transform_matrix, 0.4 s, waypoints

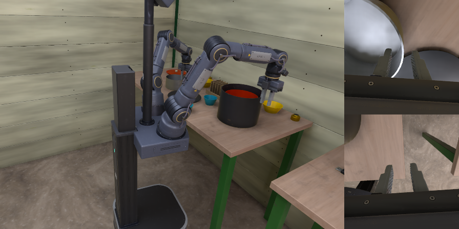R 481 -340 245, 0 0 -100, 18 -98 0, 30. L 456 526 96, 0 0 -100, 58 -82 0, 34. Base. Camera -397 -1147 681, 37 82 -44, 92 -39 6
right matrix: 0.983 0.183 -0.004 0.481 0.183 -0.983 0.001 -0.340 -0.004 -0.001 -1.000 0.245; gripper: 0.030
left matrix: 0.817 0.577 -0.004 0.456 0.577 -0.817 -0.001 0.526 -0.004 -0.002 -1.000 0.096; gripper: 0.034
base: 0.000 0.000 0.000

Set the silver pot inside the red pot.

right matrix: 0.983 0.183 -0.004 0.481 0.183 -0.983 0.001 -0.340 -0.004 -0.002 -1.000 0.245
left matrix: 0.817 0.577 -0.005 0.456 0.577 -0.817 -0.002 0.527 -0.005 -0.002 -1.000 0.092; gripper: 0.000
